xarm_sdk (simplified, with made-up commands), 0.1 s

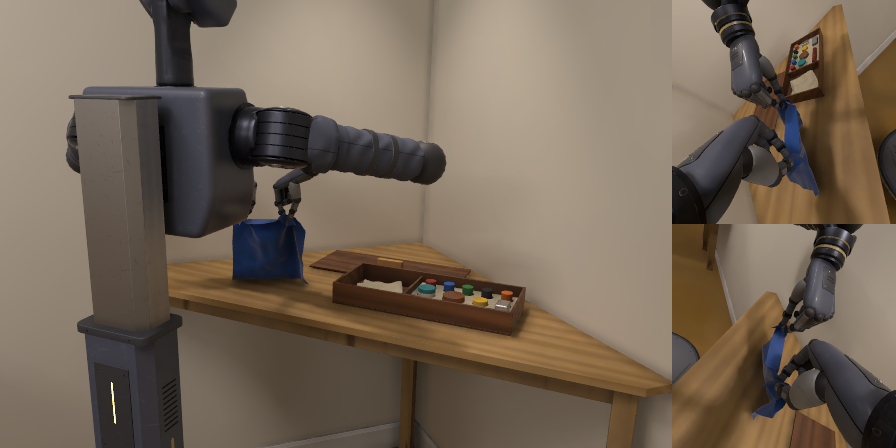R 443 -33 205, 0 0 -100, 8 100 0, 0, tips 15 40 123, 16 55 124, 7 45 62, -10 43 56, -22 42 51. L 415 89 204, 0 0 -100, -49 87 0, 0, tips 16 -41 122, 17 -55 123, 7 -45 63, -10 -43 56, -22 -41 51. Base. Camera -895 -743 550, 89 38 -24, 40 -92 1
right.set_servo_cartesian([443.0, -32.7, 204.9, 179.8, -0.2, 175.4])
right.set_gripper_position(0)
right.move_thumb(14.5, 40.4, 122.9)
right.move_index(16.3, 54.6, 124.3)
right.move_middle(6.6, 44.7, 62.5)
right.move_ring(-9.8, 43.2, 56.4)
right.move_little(-21.9, 42.0, 51.0)
left.set_servo_cartesian([414.9, 89.1, 204.3, 179.9, 0.1, -150.8])
left.set_gripper_position(0)
left.move_thumb(15.7, -40.7, 122.3)
left.move_index(16.6, -55.3, 123.4)
left.move_middle(6.9, -45.0, 63.1)
left.move_ring(-10.1, -43.3, 55.9)
left.move_little(-21.8, -41.5, 51.2)
base.move(0.0, 0.0, 0.0)

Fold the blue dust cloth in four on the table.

right.set_servo_cartesian([435.8, -35.3, 218.7, 179.8, -0.2, 173.4])
right.move_thumb(16.9, 53.4, 117.9)
right.move_index(18.2, 41.7, 119.1)
right.move_middle(6.6, 44.9, 63.3)
right.move_ring(-10.1, 42.5, 56.7)
right.move_little(-21.6, 41.9, 51.4)
left.set_servo_cartesian([415.9, 88.6, 217.2, 179.9, 0.1, -153.8])
left.move_thumb(16.6, -52.4, 118.0)
left.move_index(18.5, -44.0, 119.0)
left.move_middle(6.8, -45.0, 63.1)
left.move_ring(-10.1, -43.0, 55.7)
left.move_little(-21.1, -40.6, 51.8)
